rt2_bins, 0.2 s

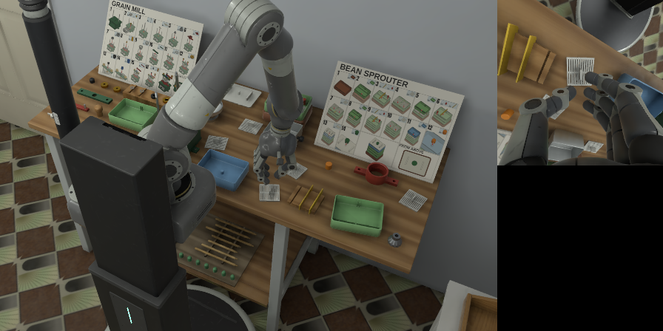R 414 -132 78, -3 7 -100, -46 89 8, 12, tips 0 -19 175, 30 16 178, 0 17 178, -30 17 178. Base. Camera -669 -621 1282, 63 33 -70, 48 -87 2

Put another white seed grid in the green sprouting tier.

0 120 127 117 129 129 129 234 128 128 128 128 128 128 128 128 128 128 128 128 128 128 128
